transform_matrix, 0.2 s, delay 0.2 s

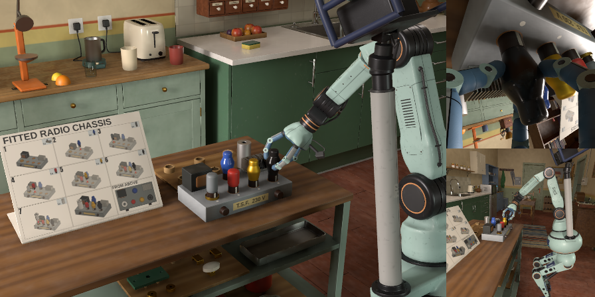R 445 116 110, 33 53 -78, -10 84 53, 41, tips 0 -27 145, 25 16 146, -26 14 146. Base. Camera -838 1166 854, 77 -51 -39, -55 -83 0
matrix: -0.940 -0.101 0.326 0.445 0.093 0.844 0.528 0.116 -0.329 0.527 -0.784 0.110; gripper: 0.041; thumb: 0.000 -0.027 0.145; index: 0.025 0.016 0.146; middle: -0.026 0.014 0.146
base: 0.000 0.000 0.000

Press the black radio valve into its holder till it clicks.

matrix: -0.940 -0.100 0.325 0.444 0.094 0.842 0.531 0.117 -0.327 0.530 -0.783 0.110; gripper: 0.059; thumb: 0.000 -0.039 0.146; index: 0.036 0.022 0.146; middle: -0.036 0.020 0.146
